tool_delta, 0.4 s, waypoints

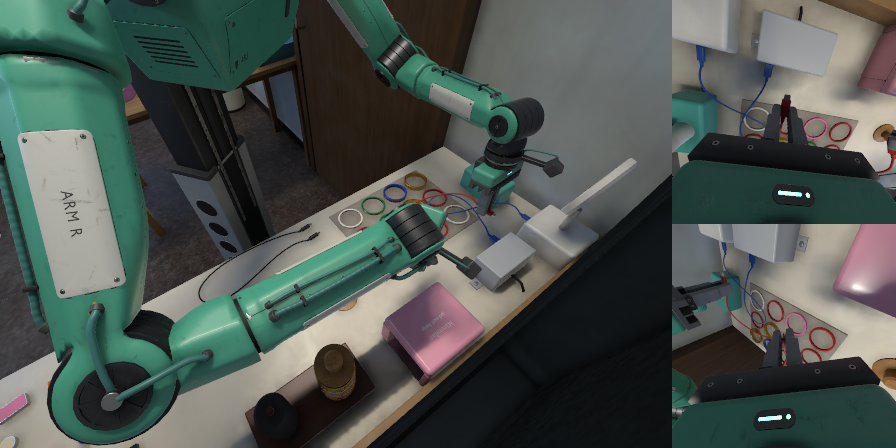R 165 524 375, 36 78 51, -39 62 -68, 7. L 314 543 474, 2 99 -14, -80 -7 -60, 11. Base. Camera 1479, -4 78 63, 100 5 0

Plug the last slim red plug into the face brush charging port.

R501518537512507513493 L498495535509487505489
